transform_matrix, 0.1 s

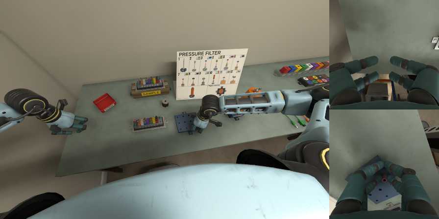R 324 -239 36, -1 0 -100, -82 58 1, 0, tips 19 -7 131, 19 6 132, -19 13 131, -19 -12 131. L 382 350 137, 0 0 -100, 0 -100 0, 20, tips 19 18 109, 19 -18 109, -19 -18 109, -19 18 109. Base. Head -11 58. Camera 120 -13 623, 52 -10 -85, -19 -98 0
right matrix: -0.577 -0.816 -0.008 0.324 -0.816 0.577 -0.002 -0.239 0.006 0.005 -1.000 0.036; gripper: 0.000; thumb: 0.019 -0.007 0.131; index: 0.019 0.006 0.132; middle: -0.019 0.013 0.131; ring: -0.019 -0.012 0.131
left matrix: 1.000 0.003 0.000 0.382 0.003 -1.000 0.003 0.350 0.000 -0.003 -1.000 0.137; gripper: 0.020; thumb: 0.019 0.018 0.109; index: 0.019 -0.018 0.109; middle: -0.019 -0.018 0.109; ring: -0.019 0.018 0.109
base: 0.000 0.000 0.000
head: -0.190 1.016

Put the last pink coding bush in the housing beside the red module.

right matrix: -0.577 -0.816 -0.008 0.324 -0.816 0.577 -0.001 -0.239 0.005 0.005 -1.000 0.036; thumb: 0.019 -0.004 0.130; index: 0.019 0.000 0.129; middle: -0.019 0.006 0.129; ring: -0.019 -0.005 0.130
left matrix: 1.000 0.004 0.000 0.382 0.004 -1.000 0.002 0.350 0.000 -0.002 -1.000 0.137; ring: -0.019 0.018 0.108
